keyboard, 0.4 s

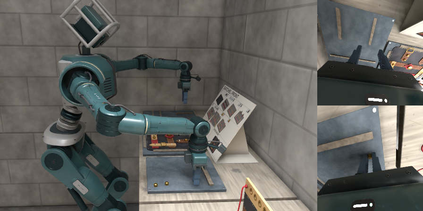R 144 525 870, 0 100 0, 6 0 -100, 12. L 165 410 1588, 0 100 -1, 6 -1 -100, 48. Base. Camera 539, 0 27 96, 100 -2 0

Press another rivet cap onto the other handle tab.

R> a1 r26 w9 x6
